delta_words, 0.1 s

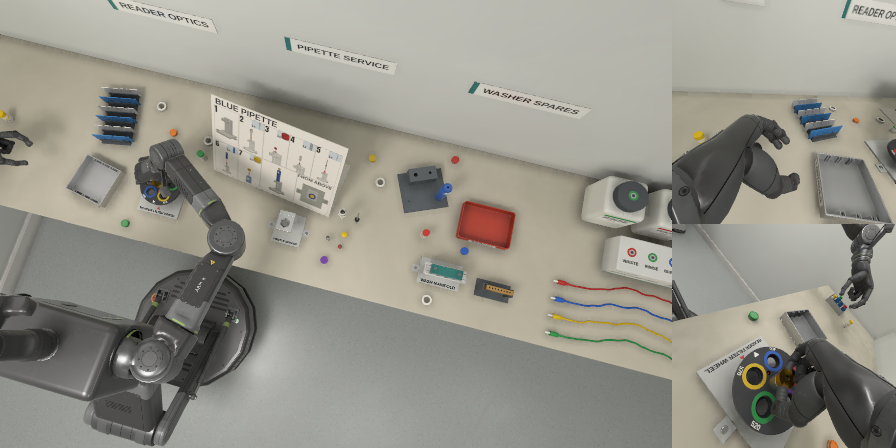R -564 1293 375, 0 100 0, -99 0 -11, 10, tips 17 29 105, 18 64 106, 6 44 71, -10 40 63, -21 40 57. L -944 1215 447, 67 74 -4, -6 0 -100, 46, tips 15 -16 124, 23 -77 125, 6 -77 125, -10 -40 66, -21 -39 59. Base. Camera 1357, 0 98 18, 100 0 0

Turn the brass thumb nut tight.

R right 1 up 1 cw 2 close 10t503525487i505475485m500500498r500500498l501501498 L near 1 close 1t500501500i500500500m500500500r500500499l500500500 B500500500
